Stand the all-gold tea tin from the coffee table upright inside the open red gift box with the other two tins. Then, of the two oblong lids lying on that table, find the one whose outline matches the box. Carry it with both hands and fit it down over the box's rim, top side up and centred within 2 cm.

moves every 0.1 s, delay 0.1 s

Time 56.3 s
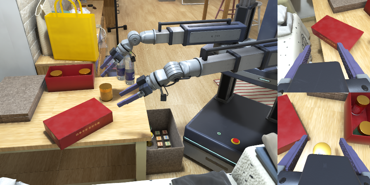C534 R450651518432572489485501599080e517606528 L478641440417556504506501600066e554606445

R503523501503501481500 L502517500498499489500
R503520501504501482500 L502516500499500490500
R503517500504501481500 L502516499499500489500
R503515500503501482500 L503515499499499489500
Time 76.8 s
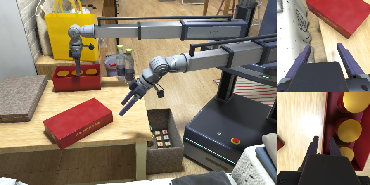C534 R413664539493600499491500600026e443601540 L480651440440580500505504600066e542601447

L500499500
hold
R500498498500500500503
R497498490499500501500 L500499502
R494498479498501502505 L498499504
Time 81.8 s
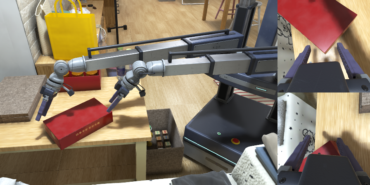C534 R387672451457582462497541591066e438619482 L463671469441581502506502600066e525619470

R500524500e499522500 L500525500e499522500
R500523500e499522500 L500523500e499522500
R500519500e502523502 L501519500e503523500
R501512500e502516503 L501512500e504516500
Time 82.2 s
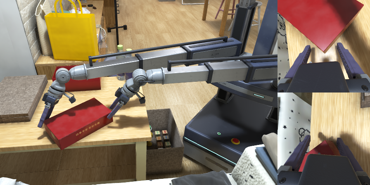C534 R386682451456581462497541591066e438629482 L463681469441580502506502600066e525629470

hold
hold
R501497500500500500497 L500498499500500500497
R502498500
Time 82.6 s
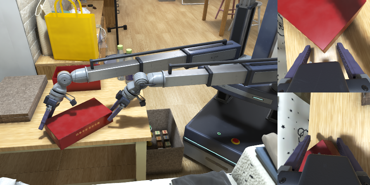C534 R387684451456581461496542591066e438633483 L463683469440580502506502600066e526633470

L499498500
R502498500
R502498501 L499498500500500500497
R502498501500500500497
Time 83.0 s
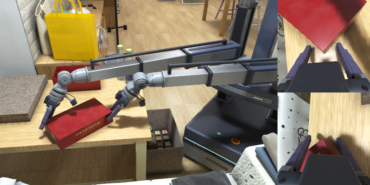C534 R387684451456581461496542591063e439633483 L462683469440580502506501600060e525633470

L500499499500500500497
R501498500500500500497
L501498500500500500497
R501498500500500500497
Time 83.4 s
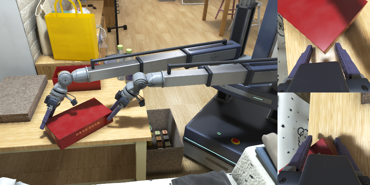C534 R387684451456581461496542591057e439633483 L462683469440580502506501600054e525633470

L501498500500500500497
R500498500500500500497
L500498500500500500497
R500498500500500501497
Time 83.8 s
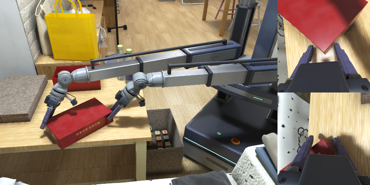C534 R387684451456581461497542591051e439633483 L462683469440580502506501600049e525633470

L500498500500500500497
R501499500500500500497
L500498500500500500497
R501499500500500500497
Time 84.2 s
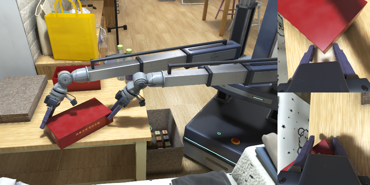C534 R387684451455581461497542591046e439633483 L462683469440580502506501600045e525633470

L499499499500500500497
R502499500
R502499500500499500497 L499498499500499501497
hold
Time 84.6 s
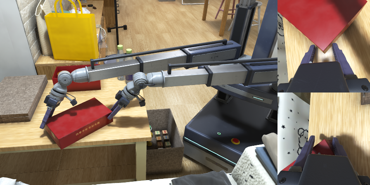C534 R387684451455580461497542591044e439633483 L463683469440580503506501600042e525633470

R502496500e501497500 L498495499500500501497e499497500
R502489500e501490500 L498489499e498490500
R503480500e502483500 L498480499e499483500
R503473500e503478502 L499473500e500478501
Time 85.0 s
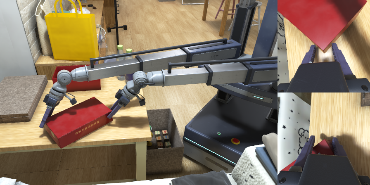C534 R387681451455580461496542591044e439632483 L462681469440580503506501600040e525632470

R503469500e505477503 L499468499500500500497e503477501
R503469500e504477503 L499469499e502477500
R503471501e504477502 L498470499e500477500
R503472501e502477501 L498471499500499499500e499477501
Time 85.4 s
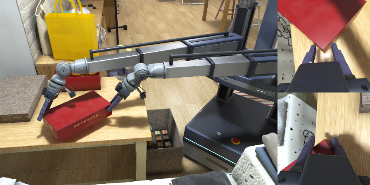C534 R387671451454579460496543590043e439622484 L463670469439579503506501600039e526622470

R503471500e503478501 L498470499500499499497e500478501
R503471500e503478501 L498471499e500478500
R504472500e502478501 L498472499e498478500
R504475501e501478500 L498474499e497478500
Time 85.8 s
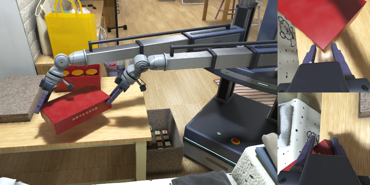C534 R387661451454579460496543590043e439612484 L463660469439579502506501600038e526612470

R503480501e499479498 L498479499e495479500
R503489500e500488498 L497487499e496488500
R504496500501500499497
hold
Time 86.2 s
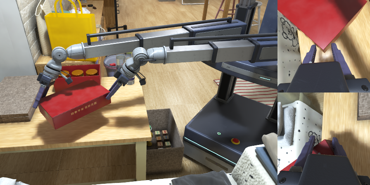C534 R386654451455580461496542591043e438604483 L463654469440580502506501600037e525604470

R504499500
L498497499
hold
R504498500500500500500
L498497499499500501497
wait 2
R501498509500501500500 L496497505500501501500
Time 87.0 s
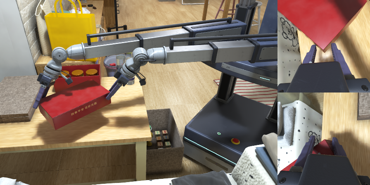C534 R387655451455580461496542591042e439604483 L463654469440580502506501600037e525604470

R498498518500503500500 L494497510500502501500
R495498528500504500500 L492497516500504501500
R493498535500505500500 L490497520500505501500
R492498542500506500500 L489497524500506501500
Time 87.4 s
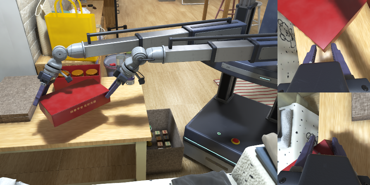C534 R385655457454580462499542591042e438604488 L461654473440580505510501600036e524604473

R492498545500506499500 L488497526500506501500
R492498547500506500500 L488496527500506501500
R492498547501507500500 L488496527500506501500
R493498546501507500500 L488497528500506501500
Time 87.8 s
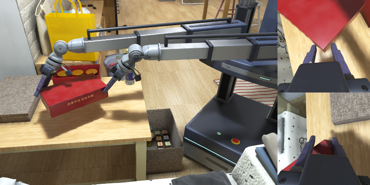C534 R380655475451580466508542590042e435604502 L458654484441580510519501598036e520604479

R493498547500507500500 L488497529500507501500
R494498547500507500500 L488497528500507502500
R494498547500506500500 L488496528500506502500
R495498546500506499500 L488496528500506501500
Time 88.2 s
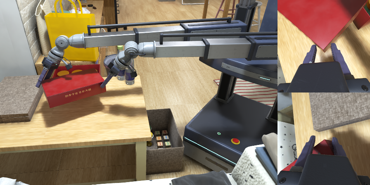C534 R376655495447580472517542589042e434604516 L454654495442580516528502596036e516604486

R495498547500507499500 L488497529500506501500
R496498547500507500500 L488497529500506501500
R497498547500507500497 L488497529501507501500
R497498547500506500500 L488496529501507501500
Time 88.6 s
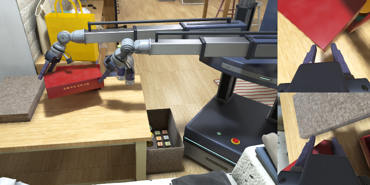C534 R372655514445580477525542587041e432604530 L451655507444580521537502593036e511604494

R498498546500506500500 L488496529500506501500
R498498547500506500500 L489496530500506501497
R499498547500507500500 L489496530501506501500
R499498547500507500500 L489496531501507501500
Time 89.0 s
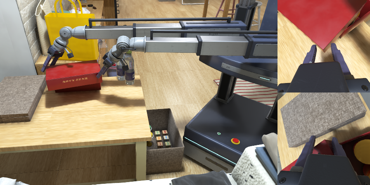C534 R370655534443580482533542584041e431604545 L447654519446580526546502589036e506604501

R500498546500506500500 L489496530500506501500
R500498546500506500500 L489497530500506501500
R501498546500507500500 L489496531500506501500
R501498541500506500500 L490496528501506501500
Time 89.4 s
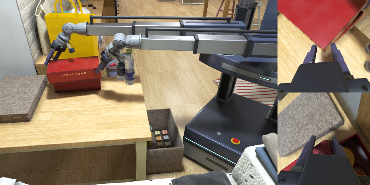C534 R369655554442580488542542581041e430604559 L444654531449580531555502584035e501604509

R502498535501505500500 L491496524501505501500
R503497525501503500500 L493496518501504501500
R504497516500502500500 L495496513
R504497508 L496496507500501501500
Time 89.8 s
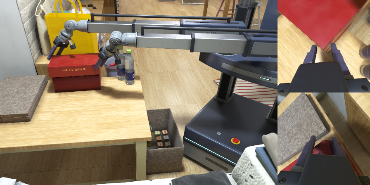C534 R368655569441580493547542577041e430604570 L442654541452580536561501579035e497604515

hold
hold
hold
R503500498 L497498501
R503506498e501508499 L497505501e497508502
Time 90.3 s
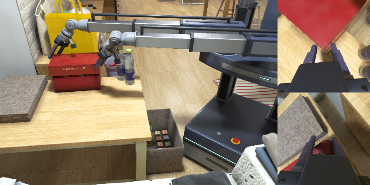C534 R368655572441580493548542577040e430604572 L441654542452580536562502579035e496604516

R504515498e501516499 L497513501e497516502
R504522497e500521498 L497521501e496521503
R504527497e497523498 L497525501e495523504
R503528497e497523498 L497526502e495523504
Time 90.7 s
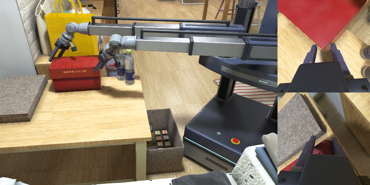C534 R368661572441580493548542577040e430610572 L441661542453580536562502579035e496610516

R504525498e499523499 L497523502e497523503
R504523498e502522499 L497521501e498522501
R504518498e505522499 L497516501e501522499
R504510497e504514499 L497508501e501514500
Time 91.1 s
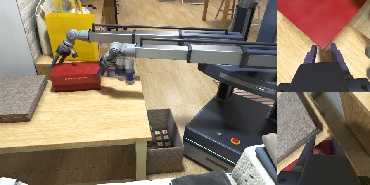C534 R368671572442581493549541577040e430620572 L441671543453581535562502578035e496620517

R504501498500500500497
hold
L497497501500499501497
hold
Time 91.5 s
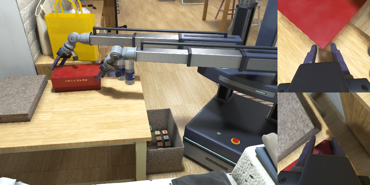C534 R368674572440580494548542577040e430623572 L441674542452580536562502579034e496623516

L497497501501500501500
hold
hold
hold
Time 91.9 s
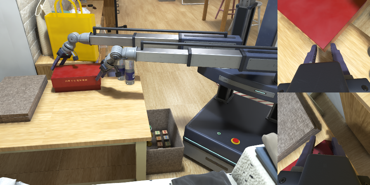C534 R368674572440580494548542577040e430623572 L441674542452580536562501579034e496623516

R504499497499500499528 L496498501500499501534
hold
hold
hold
hold
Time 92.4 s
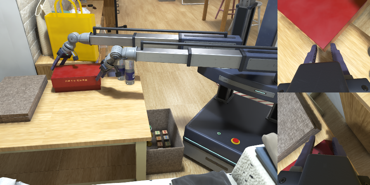C534 R368674572441580493549542576047e430623572 L441674542452580536561502579033e496623516

L500497500
hold
hold
hold
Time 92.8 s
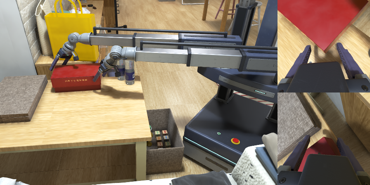C534 R369674571441581493549542577068e431623572 L440674543451580536561502579068e496623517

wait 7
R500496499 L500497500
R500493499 L500494500
R500487500e499490500 L500488500e499490500
R500480500e500483500 L501481500e499483500
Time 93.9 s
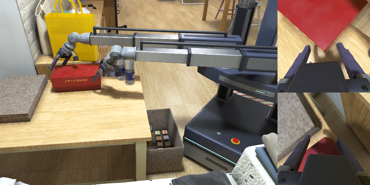C534 R369674571441581493549542577068e431623571 L440673543451580536561502579068e496623517

R501474500e501479500 L501474500e501479499
R501469500e503477500 L501470500e502477498
R501468500e504477501 L500469499e502477498
R500469500e502477501 L500470499e501477498
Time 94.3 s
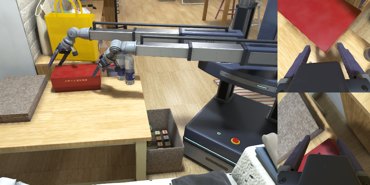C534 R369665571441580493548543577068e431614572 L440664543451579536561502579068e496614517

R500470500e501478500 L501471500e501478499
R500471500e500478500 L501472500e500478500
R501470500e501478500 L501471500e500478500
R501470500e501477500 L500471500e500477499
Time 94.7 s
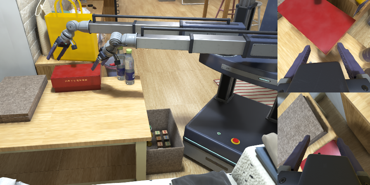C534 R369655571440579493548543576068e432604572 L440654543450578537561502579068e497604516

R500470500e500477500 L500471500e499477500
R500471499e500477500 L500471500e499477500
R501472499e499477500 L501472500e499477500
R501472499e500477500 L501473500e499477500
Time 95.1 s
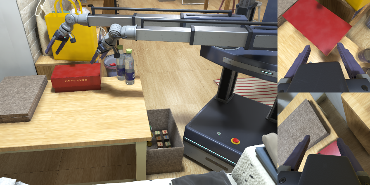C534 R369645571440579493548543576068e432594572 L440644543450578537561502579068e497594516

R500475500e497477500 L501476500e497477501
R500481500e496482500 L501482499e496482501
R501489500e498491500 L501490499e497491501
hold
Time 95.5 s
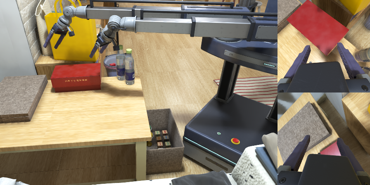C534 R369636571441580493549542577068e431585572 L441635543451580536561502579068e496585517

L500499500
hold
hold
hold
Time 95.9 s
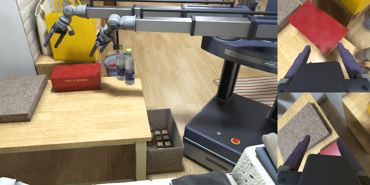C534 R369636571441581493549542577068e431585572 L440635543451580536561502579068e496585517

hold
hold
hold
hold
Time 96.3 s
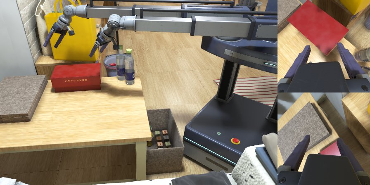C534 R369636571441581493549542577068e431585572 L440635543451580536561502579068e496585517

hold
hold
hold
hold
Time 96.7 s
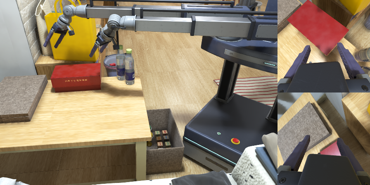C534 R369636571441581493549542577068e431585572 L440635543451580536561502579068e496585517

done
